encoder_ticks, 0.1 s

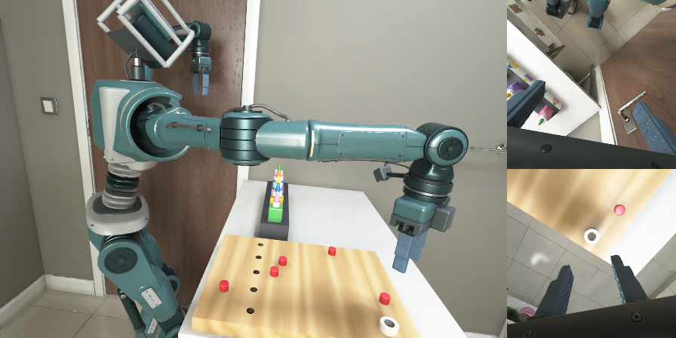R joints 117 77 -118 47 -85 93 -134, 379 -698 196, 0 0 -100, 98 22 0, 48. L joints -17 140 65 115 149 -95 65, 266 147 427, 0 0 -100, 0 100 0, 110. Torso joints 441. Base. Camera -86 -946 479, 47 83 -29, 88 -47 7
3378,2924,709,2587,1084,3104,528,48,1857,3645,2790,3355,3741,972,2787,110,441,0,0,2048

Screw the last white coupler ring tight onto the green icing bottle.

3302,2932,706,2600,1122,3034,440,48,1857,3645,2790,3355,3741,972,2787,110,441,0,0,2048
